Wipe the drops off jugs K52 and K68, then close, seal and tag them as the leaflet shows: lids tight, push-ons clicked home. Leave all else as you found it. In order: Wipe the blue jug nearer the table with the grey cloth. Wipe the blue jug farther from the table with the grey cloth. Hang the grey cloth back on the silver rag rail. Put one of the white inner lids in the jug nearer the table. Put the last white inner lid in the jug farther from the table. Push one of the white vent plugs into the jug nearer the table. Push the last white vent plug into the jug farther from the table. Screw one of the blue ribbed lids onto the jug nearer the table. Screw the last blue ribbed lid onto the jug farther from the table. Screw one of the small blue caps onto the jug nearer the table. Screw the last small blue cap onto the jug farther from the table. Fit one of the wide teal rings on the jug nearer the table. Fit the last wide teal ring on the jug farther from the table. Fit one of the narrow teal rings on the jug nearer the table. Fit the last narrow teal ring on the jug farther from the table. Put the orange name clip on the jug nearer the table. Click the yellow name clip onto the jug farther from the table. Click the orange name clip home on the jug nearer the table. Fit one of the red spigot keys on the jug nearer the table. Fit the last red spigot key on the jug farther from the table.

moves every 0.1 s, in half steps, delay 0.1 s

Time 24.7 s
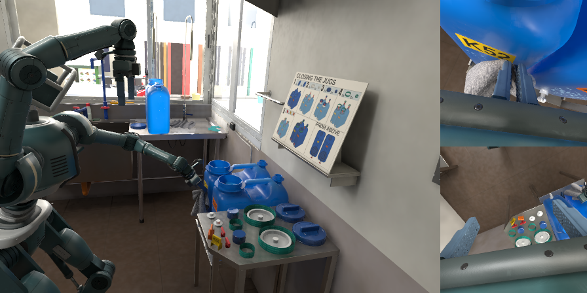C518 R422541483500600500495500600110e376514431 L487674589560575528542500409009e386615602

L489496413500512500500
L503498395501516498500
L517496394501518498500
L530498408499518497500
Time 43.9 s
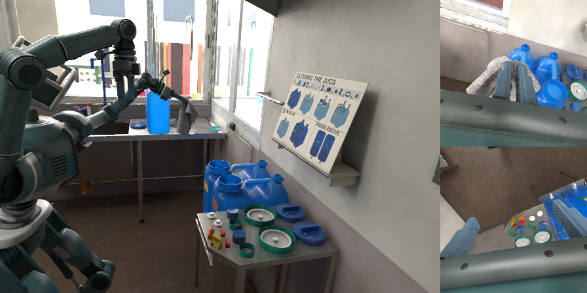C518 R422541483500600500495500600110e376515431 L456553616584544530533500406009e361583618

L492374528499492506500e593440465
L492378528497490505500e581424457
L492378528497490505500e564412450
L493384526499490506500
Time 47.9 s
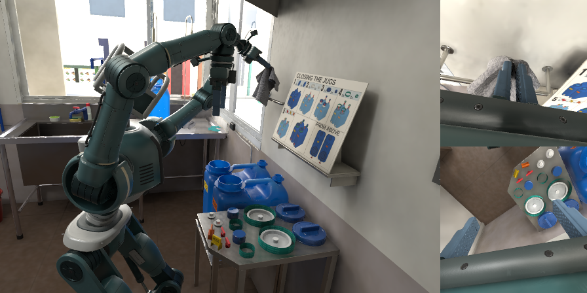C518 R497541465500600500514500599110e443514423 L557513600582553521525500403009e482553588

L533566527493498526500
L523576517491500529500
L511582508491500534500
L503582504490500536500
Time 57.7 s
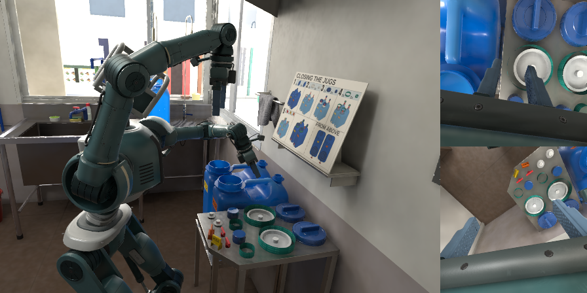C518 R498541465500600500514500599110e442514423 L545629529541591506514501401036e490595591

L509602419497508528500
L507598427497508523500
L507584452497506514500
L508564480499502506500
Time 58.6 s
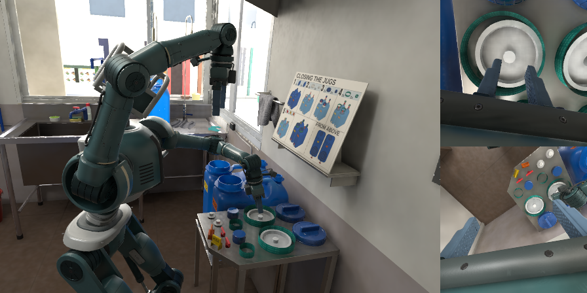C518 R498541465500600500514500599110e442514423 L547654514524597502509500400036e497606577

L507540513
L508550511
L509544505
L504530502
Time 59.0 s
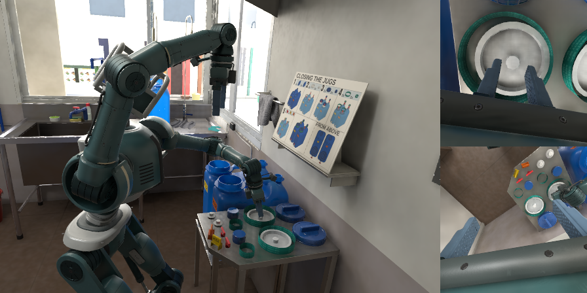C518 R498541465500600500514500599110e442514423 L549662516524597502509500400036e496609578

L502514501498500499473
L500506500
hold
hold
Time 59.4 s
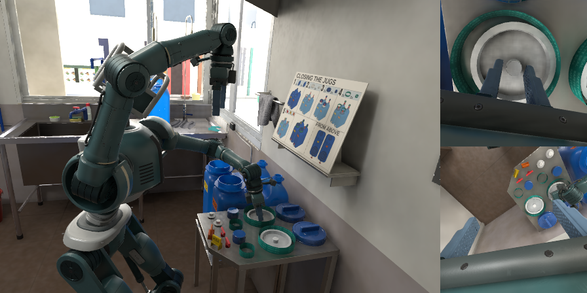C518 R498541465500600500514500599110e442514423 L549665516524597502509499400023e496610578

hold
hold
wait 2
L500474500
L500444500
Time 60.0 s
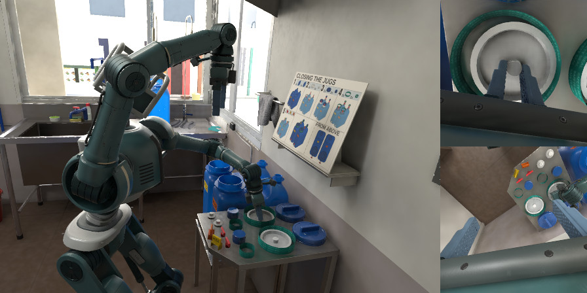C518 R498541465500600500514500599110e442514423 L549665516524597502509499400020e496609578

L498414504
L490400511e508450511
L474398525e494452529
L456412540502500501500
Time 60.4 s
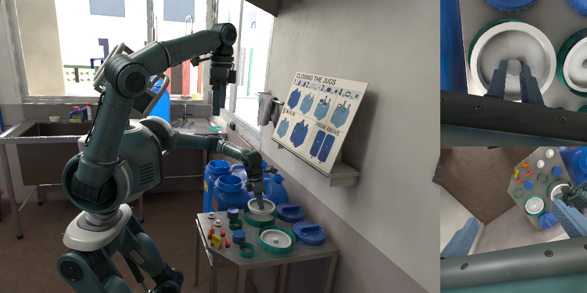C518 R498541465500600500514500599110e443515423 L548646517525597501509499400020e496601582

L440440559
L427468570
L422488576
L423496575
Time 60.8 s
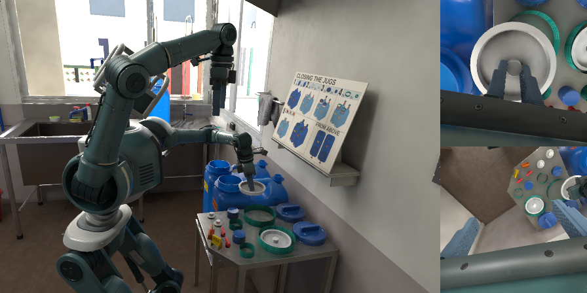C518 R498541465500600500514500599110e443514423 L534634530525597502508500400020e484596596

L436502561
L455502542
L477502522
L492502507
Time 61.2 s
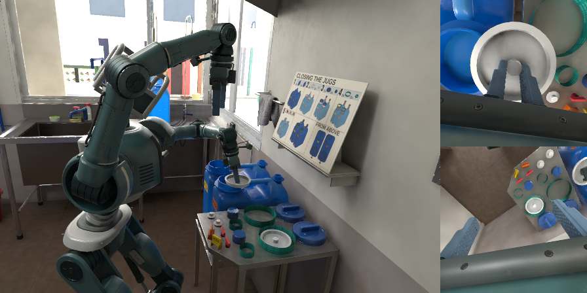C518 R498541465500600500514500599110e443514423 L522634541525597502509500400020e473594605

hold
hold
L494502524
L489504546
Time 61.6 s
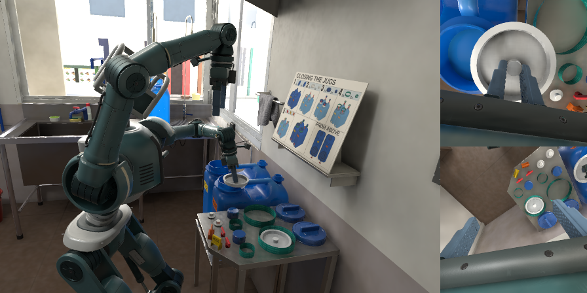C518 R498541465500600500514500599110e443514423 L521635543524597502509500400020e471594606

L483504559
L482506560
L484506557
L487506547
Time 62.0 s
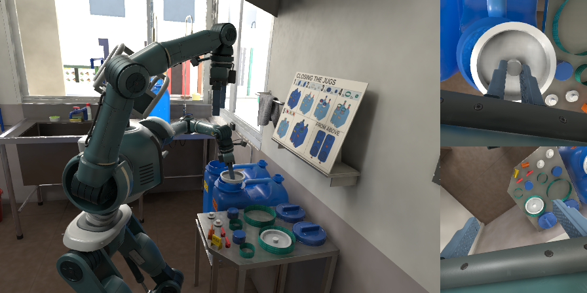C518 R498541465500600500514500599110e443514423 L518636556524597502509500400020e457590612

L492512528
L497520510
L499524502
L500524500501500498500
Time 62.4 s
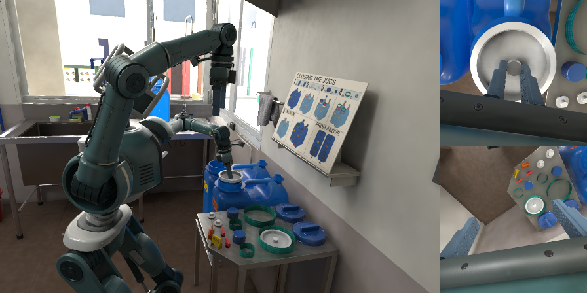C518 R498541465500600500514500599110e443514423 L517639559524597502509500400020e453589613

L500524500
L500522500
L500512500
hold
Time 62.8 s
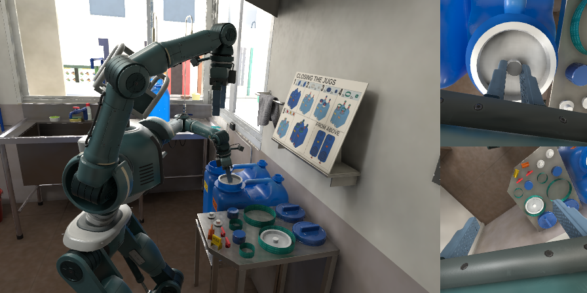C518 R498541465500600500514500599110e443514423 L517644559525597503509500400020e453589613

L500500500
hold
L500500500500502500513
hold
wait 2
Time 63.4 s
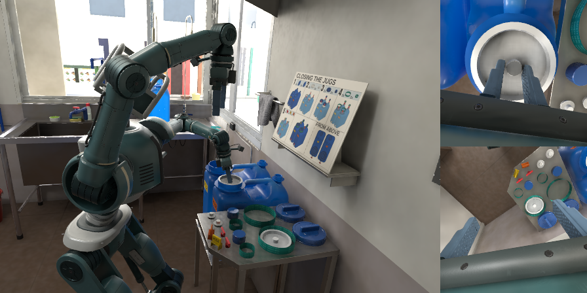C518 R498541465500600500514500599110e443514423 L517644559525597502508500400033e453589613

L500496500
L500470500
L504446493
L519452463
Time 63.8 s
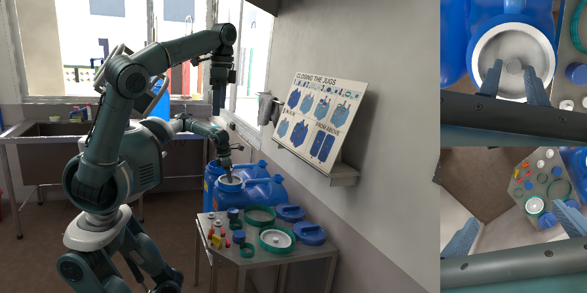C518 R498541465500600500514500599110e443514423 L517639559525597502508500400033e453589613

L534474430500498500503e589524468
L547500402e616528446
L553514390
L554520384
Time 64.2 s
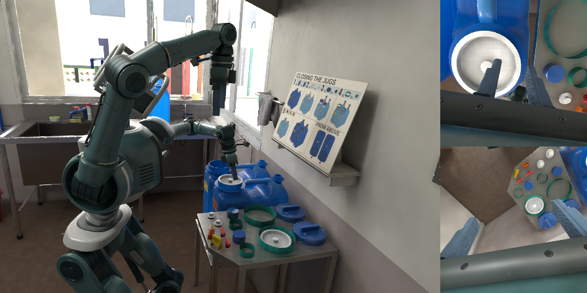C518 R498541465500600500514500599110e443514423 L525636543525597503509500400036e476595603

L554522384
L554522384
L554522384
L554522384
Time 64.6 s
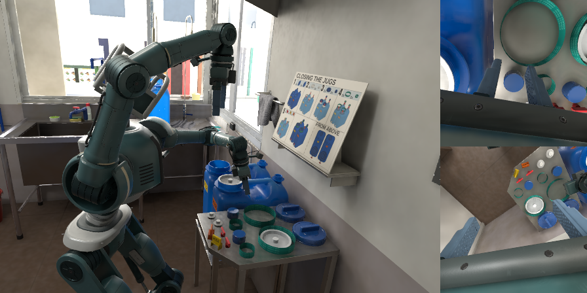C518 R498541465500600500514500599110e442514423 L536640518524597503509501400036e496601582

L554522384
L554522384498502499500
L556522385
L553522390
